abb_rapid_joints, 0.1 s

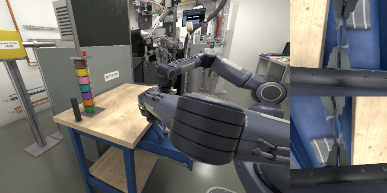R joints 5 60 55 80 -72 87 -29, 534 -43 902, 12 -14 -98, 99 1 12, 4. L joints 29 58 57 91 -44 46 -56, 539 36 870, 11 -59 -80, -99 -1 -13, 4. Torso joints 456. Base. Camera 313 594 1247, 42 -83 -37, -89 -45 -3
T_ROB_R: MoveAbsJ [4.7,59.9,55.3,80.4,-71.8,87.2,-28.5], vmax, fine, tool0;
T_ROB_R: g_MoveTo 4.0;
T_ROB_L: MoveAbsJ [29.3,58.4,57.0,91.2,-43.7,46.2,-56.4], vmax, fine, tool0;
T_ROB_L: g_MoveTo 3.9;
Set_torso [455.5];
Set_base [0.0,0.0,0.0];

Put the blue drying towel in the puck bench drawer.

T_ROB_R: MoveAbsJ [4.7,59.9,55.3,80.3,-71.8,87.2,-28.6], vmax, fine, tool0;
T_ROB_R: g_MoveTo 1.6;
T_ROB_L: MoveAbsJ [29.3,58.3,57.0,91.3,-43.8,46.1,-56.4], vmax, fine, tool0;
T_ROB_L: g_MoveTo 1.9;
Set_base [-0.1,0.2,0.0];
